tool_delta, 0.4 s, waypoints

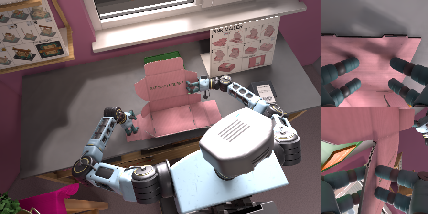R 128 1068 631, -97 23 11, -23 -56 -79, 2, tips 19 -11 109, 19 8 110, -19 7 110, -19 -10 110. L -159 1168 428, 35 93 8, -22 0 97, 40, tips 19 28 113, 19 -28 113, -19 -28 113, -19 29 113. Base. Camera 1956, -1 91 42, 100 1 0

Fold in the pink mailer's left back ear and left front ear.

R506530488494491464498t500515489i500482482m500483483r500518482 L501500506500499500506t500504502i500496503m500500500r500500500 B500500500
